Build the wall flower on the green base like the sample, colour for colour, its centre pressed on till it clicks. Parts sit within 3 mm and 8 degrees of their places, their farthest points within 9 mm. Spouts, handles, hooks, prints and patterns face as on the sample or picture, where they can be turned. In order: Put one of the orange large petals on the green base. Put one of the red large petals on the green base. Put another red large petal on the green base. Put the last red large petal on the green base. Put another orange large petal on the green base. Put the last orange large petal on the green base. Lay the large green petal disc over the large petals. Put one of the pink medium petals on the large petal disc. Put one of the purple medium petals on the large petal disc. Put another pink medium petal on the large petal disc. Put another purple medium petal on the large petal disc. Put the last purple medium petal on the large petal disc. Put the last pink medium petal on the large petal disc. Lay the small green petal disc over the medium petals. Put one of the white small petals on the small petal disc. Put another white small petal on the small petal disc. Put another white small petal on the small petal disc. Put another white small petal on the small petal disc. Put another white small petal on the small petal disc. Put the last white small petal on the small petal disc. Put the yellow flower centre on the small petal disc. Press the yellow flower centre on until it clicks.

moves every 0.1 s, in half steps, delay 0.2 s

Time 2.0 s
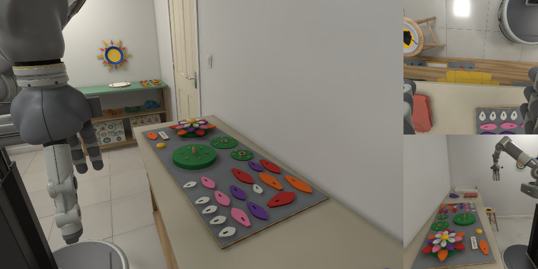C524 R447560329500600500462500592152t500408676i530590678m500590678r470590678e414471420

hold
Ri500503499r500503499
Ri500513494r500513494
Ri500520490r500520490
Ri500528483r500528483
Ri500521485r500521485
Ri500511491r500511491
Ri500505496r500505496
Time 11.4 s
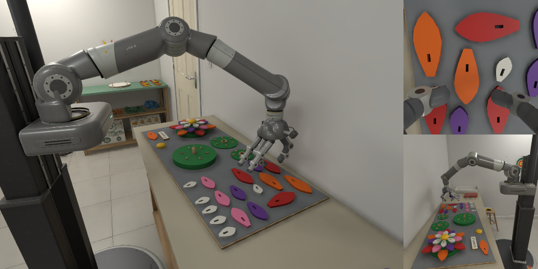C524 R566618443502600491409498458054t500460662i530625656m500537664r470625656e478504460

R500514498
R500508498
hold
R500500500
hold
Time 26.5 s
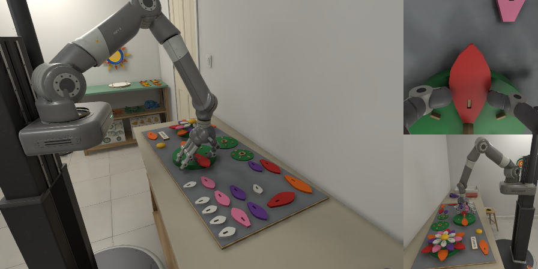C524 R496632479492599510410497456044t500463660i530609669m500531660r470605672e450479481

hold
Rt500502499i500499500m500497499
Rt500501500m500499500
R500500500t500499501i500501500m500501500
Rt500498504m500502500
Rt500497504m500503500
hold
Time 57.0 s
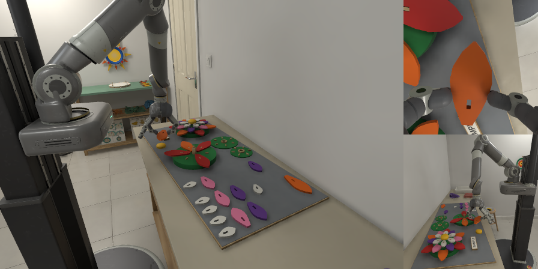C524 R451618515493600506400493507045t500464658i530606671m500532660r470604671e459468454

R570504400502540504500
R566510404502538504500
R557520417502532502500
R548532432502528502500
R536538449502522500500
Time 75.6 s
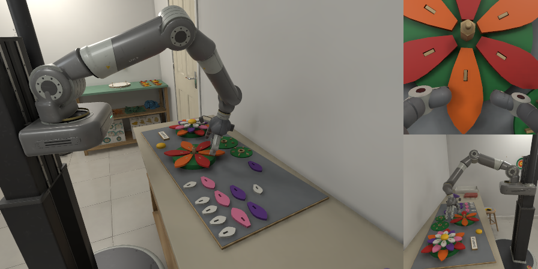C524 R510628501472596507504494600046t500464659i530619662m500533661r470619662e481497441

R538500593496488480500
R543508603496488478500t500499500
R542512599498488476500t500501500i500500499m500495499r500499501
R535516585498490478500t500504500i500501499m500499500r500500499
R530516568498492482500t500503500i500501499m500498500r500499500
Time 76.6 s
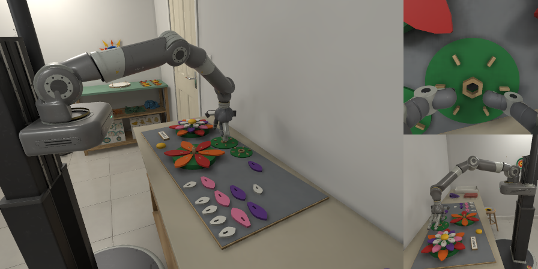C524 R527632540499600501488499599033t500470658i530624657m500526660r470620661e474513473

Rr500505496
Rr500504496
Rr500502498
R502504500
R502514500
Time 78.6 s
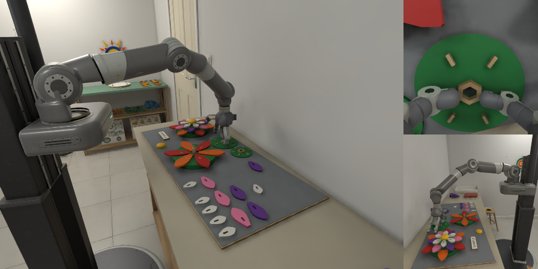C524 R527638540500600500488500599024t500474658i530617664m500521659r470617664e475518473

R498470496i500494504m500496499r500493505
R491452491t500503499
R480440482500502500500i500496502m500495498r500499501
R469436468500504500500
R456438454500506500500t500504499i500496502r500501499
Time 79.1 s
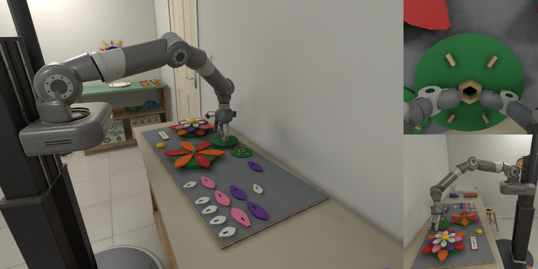C524 R526630538500600501488499599023t500474658i530608669m500521660r470608670e474507470

R443446439500506502500i500496502r500503498
R432460427500508502500
R423478418498510502500r500501499
R419494415498510502500r500501499
R421504416498510502500
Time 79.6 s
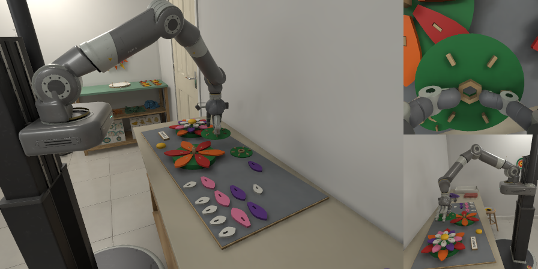C524 R509616520501600501495499600023t500475658i530603672m500521660r470611668e468481457

R429510424498510502500r500498501
R440512437498508502500
R454512452500506502500r500496502
R467512465r500496502
R478510478498502500500r500496502
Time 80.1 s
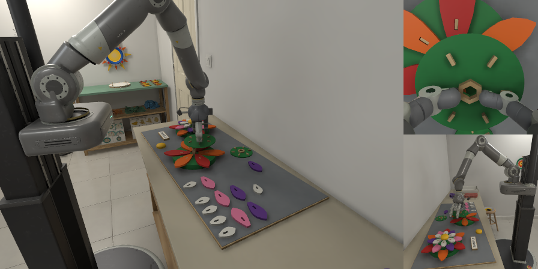C524 R492618502500600501503499600023t500475658i530603672m500521660r470609669e462469450

R489508489r500496502
R498508496
R500508498
R500508500
R500508502
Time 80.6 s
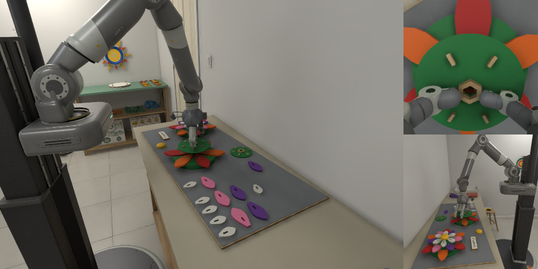C524 R488621498501600501505499600023t500475658i530603672m500521660r470604672e461469451

R500506502
hold
hold
hold
R498500498
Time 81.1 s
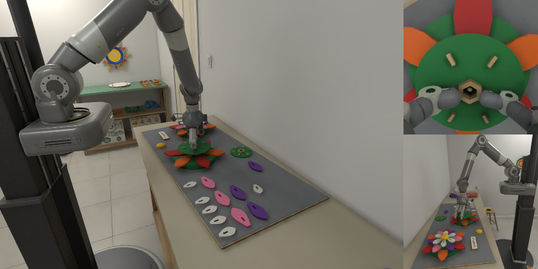C524 R488622498500600500505500600023t500475658i530603672m500521660r470603672e462470451

R498502498
R498504498
hold
R500502500
R502502502
R500502502
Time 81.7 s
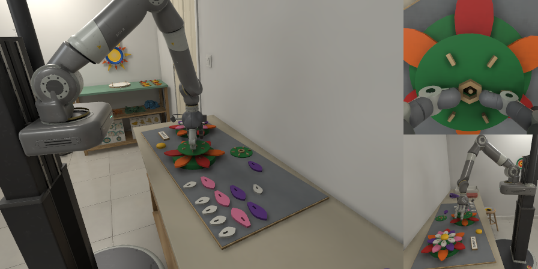C524 R488623498500600500504500600023t500475658i530603672m500521660r470603672e462470452

R498502500
R498504498
R500506498
R502508500
R502512500
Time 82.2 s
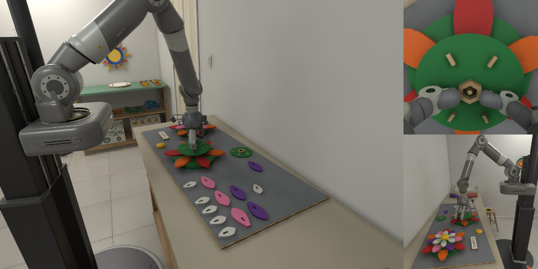C524 R487624498500600501504499600023t500475659i530603672m500521660r470603672e462471452

R500514500
R498512500
R500512500
R500512500
Re508506495
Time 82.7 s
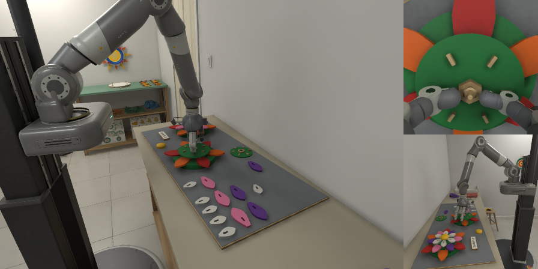C524 R488628498500600500505500600023t500475659i530603672m500521660r470603672e464473454

hold
hold
hold
Rt500502499m500498499
Rt500499500m500499500
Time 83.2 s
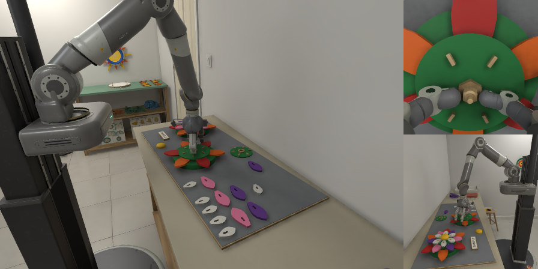C524 R488628498500600500505499600023t500475659i530603672m500521660r470603672e465474453

Rt500498500m500502500
Rt500497500m500503500
Rt500496500i500506496m500505500r500506497
Rt500498500i500513492r500513492
Ri500515490r500515490
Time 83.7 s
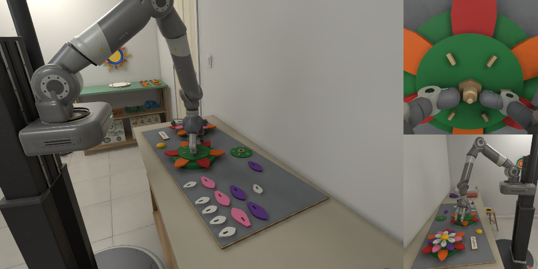C524 R488628498500600501505499600028t500472658i530604672m500524660r470605671e465474453

Ri500512491r500513490
R500496500i500510493r500509493
R500490500i500507495r500506495
R500482498t500493500m500507500
R499478494i500502499
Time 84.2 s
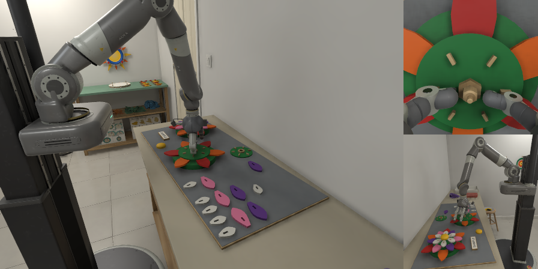C524 R488628498500600501505499600032t500471658i530622659m500526660r470623659e464473453

R505472486500504500500r500502498
R512466471500510500500
R520466450502514500500
R528474429502520498500
R536488409500526498500r500503497
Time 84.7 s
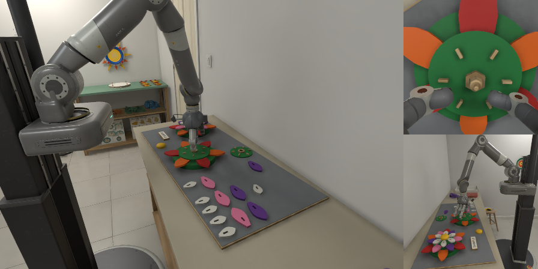C524 R490620493501600501509499600045t500465658i530624658m500533661r470622659e461467446

R541502394500530498500
R545510388500534498500
R544514382500534498500
R546516382500534498500r500504496
R546518384500534496500
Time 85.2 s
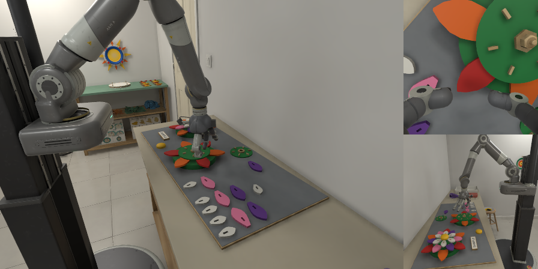C524 R502620463504600501539498592045t500464658i530623658m500533661r470622659e462464431

R546520384500534496500
R544520384498534496500
R546522382498534496500
R546522384498534496500
R547520386498534496500
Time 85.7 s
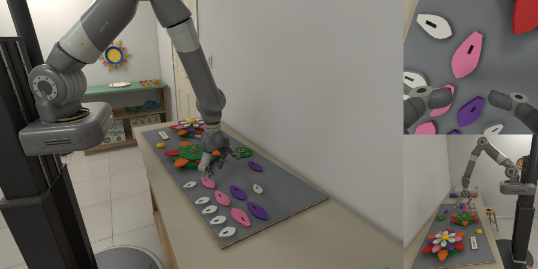C524 R513625433506600499564497576045t500464658i530623658m500533661r470622659e467469416

R545520388498534496500
R540520398500530498500
R533518413500524498500
R527516436498518496500
R518512456498512498500
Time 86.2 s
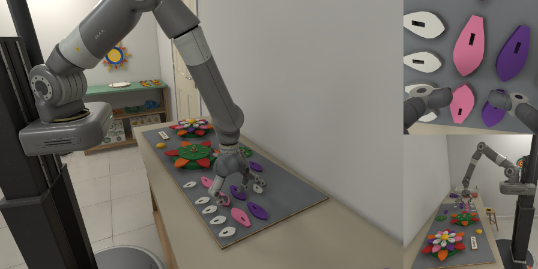C524 R525631403507600496585496553045t500464658i530623658m500533661r470622659e470477401

R510508477498508498500
R503506488
R502504498
hold
hold
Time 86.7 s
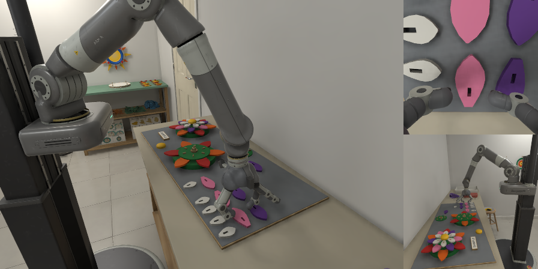C524 R529633394508600494589495545045t500464658i530623658m500533661r470622659e472480399

hold
R500508500
R500516500
R500520500
R500518500
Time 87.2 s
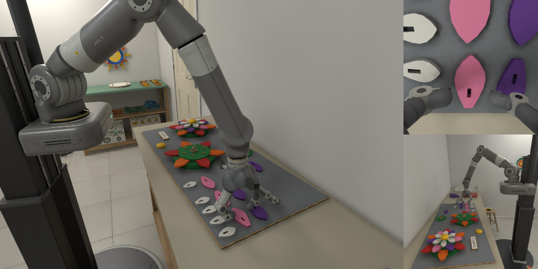C524 R529635394508600494589495545045t500464658i530623658m500533661r470622659e473482400

R500512500
R500508502t500503500m500495500r500503498
R500506502
R500504500m500494500
Rt500506500m500496500
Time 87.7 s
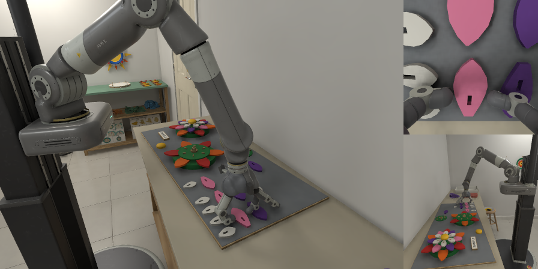C524 R529639394508599494589495546040t500466658i530623658m500530660r470623658e474484400

hold
R500498500t500501499m500498499
Ri500499501m500497499r500496503
Ri500498502m500497498r500494505
Rt500501499i500497503m500496498r500494505
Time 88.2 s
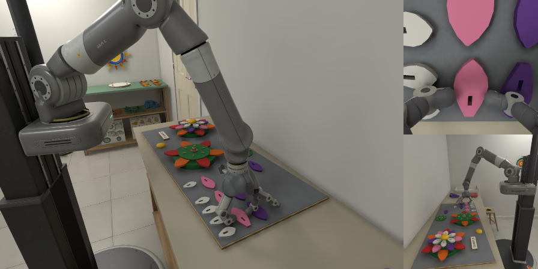C524 R529639394508599494589495546036t500468658i530623658m500527661r470623658e474484400

R500498500r500496504
R498490502i500498502m500497499r500496503
R497478506
R494460521500502500500
R489448537500506500500
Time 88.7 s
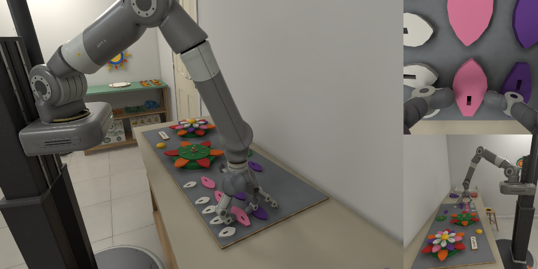C524 R528635395508599494589495545036t500467658i530619662m500527660r470615664e473482400

R481438556500508500500r500499501
R474436572500508502500
R468438593500510502500
R463446607500514502500
R462460616498514502500e470462577
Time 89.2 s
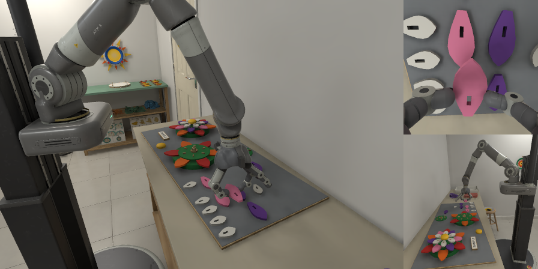C524 R523620412508599494592495539036t500467658i530619662m500527660r470614665e465467413

R462474618498514502500
R462488618500514500500
R460498618500514500500
R460500620500514502500
R460500620500514502500
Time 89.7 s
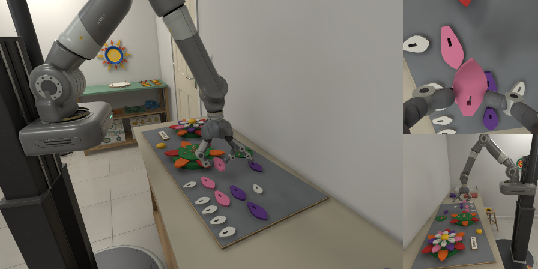C524 R512614445507599492597495525036t500467658i530619662m500527660r470614665e458461435

R460500616500514500500
R460500618500512500500
R460500618500512500500
R462500618500514502500
R462500616500514502500
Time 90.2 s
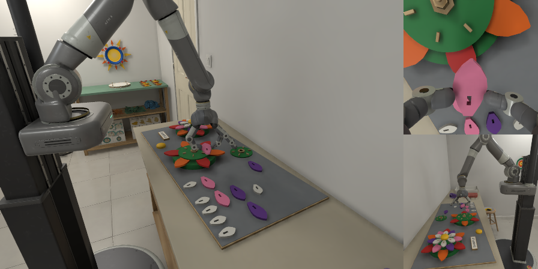C524 R499614481505599490599496511036t500467658i530619662m500527660r470614665e451462456

R461502614500514500500
R464514601500512500500
R471528587500510500500
R479538566502506500500
R484542546502504500500e507536534
